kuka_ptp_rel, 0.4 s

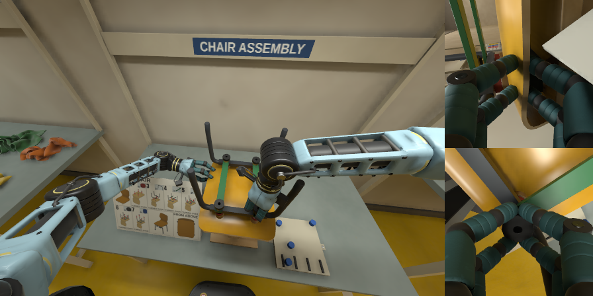R joints 107 37 -107 128 -83 77 -55, 340 -86 1061, 0 0 -100, 80 -61 0, 0, tips 19 -8 130, 19 8 130, -19 7 130, -19 -9 130. L joints 56 36 -82 55 -19 73 61, 512 88 979, -11 -98 -17, 10 16 -98, 1, tips 18 10 130, 19 -7 130, -19 -7 130, -19 11 130. Torso joints 799. Base. Camera 137 7 1503, 72 6 -70, 8 -100 0

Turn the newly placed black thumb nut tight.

R: PTP_REL {A1 -0.05, A2 -0.07, A3 0.02, A4 0.13, A5 -0.38, A6 -0.02, A7 3.19}
R: GRIP(21.0)
R: SET_thumb({thumb_x -0.3, thumb_y -9.1, thumb_z 2.2})
R: SET_index({index_x 0.0, index_y 13.4, index_z 3.0})
R: SET_middle({middle_x 0.0, middle_y 14.1, middle_z 3.0})
R: SET_ring({ring_x 0.0, ring_y -13.0, ring_z 3.6})
L: PTP_REL {A1 0.01, A2 -0.06, A3 0.00, A4 -0.08, A5 0.00, A6 0.03, A7 0.00}
L: GRIP(0.0)
